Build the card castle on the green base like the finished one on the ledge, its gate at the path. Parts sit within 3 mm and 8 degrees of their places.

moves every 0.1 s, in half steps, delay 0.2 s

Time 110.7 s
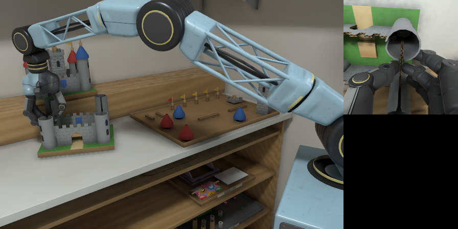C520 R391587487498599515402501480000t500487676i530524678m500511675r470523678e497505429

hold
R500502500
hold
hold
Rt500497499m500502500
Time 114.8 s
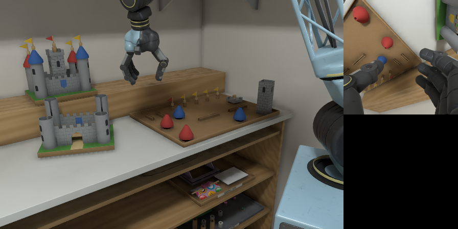C520 R480553506504595531401499515066t500455676i530543678m500543678r470543678e557450411

R619496550510516497500
R620494552508516498500
R620494552508518498500
R618496552510518497500
R618494552509516495500
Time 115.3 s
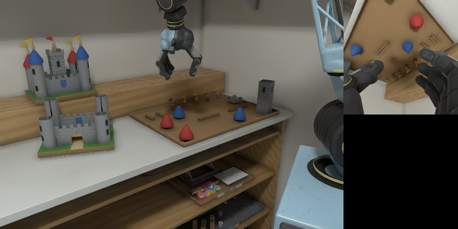C520 R514552520511592537405499532066t500455676i530543678m500543678r470543678e574445412

R617494550507516496500
R620494552507516496500
R618494552510516497500
R618494552510516497500
R618496552507514496500e508498504
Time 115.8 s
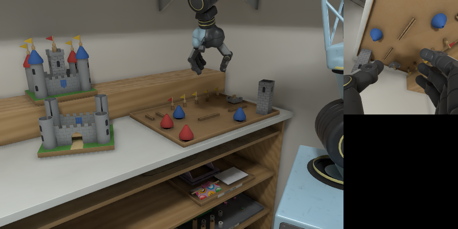C520 R542551533518589541410499544066t500455676i530543678m500543678r470543678e582444412

R618496552507514496500
R617496550507514496500
R620498552507514496500
R620500552505512496500
R615504551505510496500
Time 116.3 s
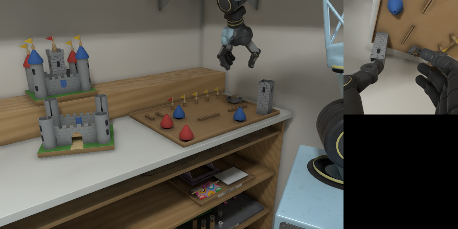C520 R576550547527586543417498556066t500455676i530543678m500543678r470543678e585443415

R610510548505510496500
R593522539
R569534530503504497500
R540542519
R515546508
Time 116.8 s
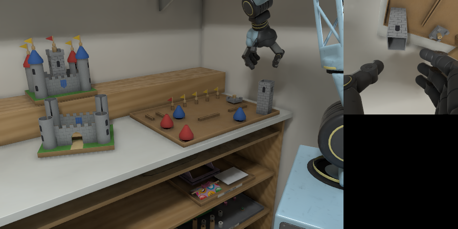C520 R601553558531584543421498561066t500455676i530543678m500543678r470543678e581445422

R502536499
R499518498
hold
hold
hold
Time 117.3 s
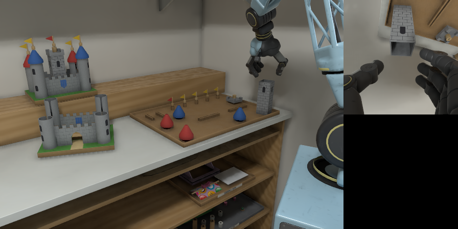C520 R604561559532584544421498562066t500455676i530543678m500543678r470543678e576447428

hold
R495514497
R492528496
R493540498
R497546499
R500550500
R500548500
R501542497
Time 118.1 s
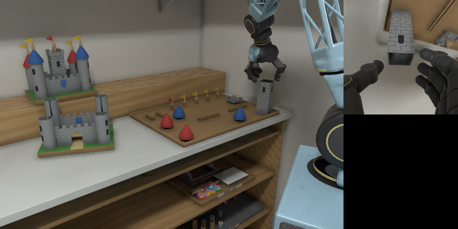C520 R603570559532584544421498562066t500455676i530543678m500543678r470543678e571450432

R499532498
R500516500501500502500
hold
hold
hold
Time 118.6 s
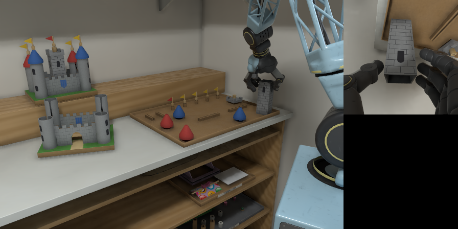C520 R603578559532584544421498562066t500455676i530543678m500543678r470543678e568451436

Rt500502500i500498500m500498500r500498500
Rt500505500i500495500m500495500r500495500
R500500500t500509500i500492500m500491500r500491500
Rt500511500i500489500m500489500r500489500
Rt500502500i500499500m500499500r500499500
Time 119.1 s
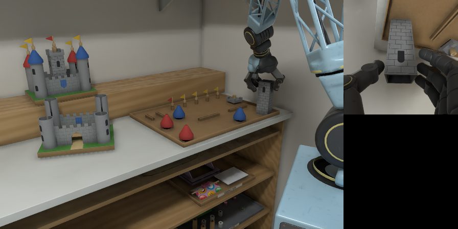C520 R603578559532584544421497562058t500458676i530539678m500539678r470539678e568451436

Rt500505498i500497499m500497499r500498499
Rt500508498i500497499m500497499r500497499
hold
R500498500i500496500m500496500r500496500
R499484498t500507499m500495500
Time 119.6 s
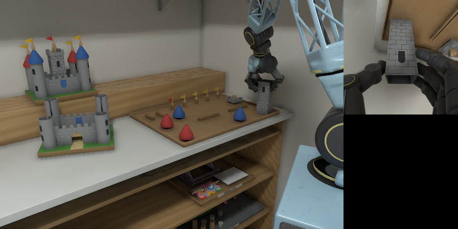C520 R603578559532584544421497562048t500464675i530535678m500535678r470535678e568451436

R495464497i500495499m500495499r500495499
R480444490
R460432481500496500500i500496499
R436426470500492500500e551474435
R418428461500490500500e559476435
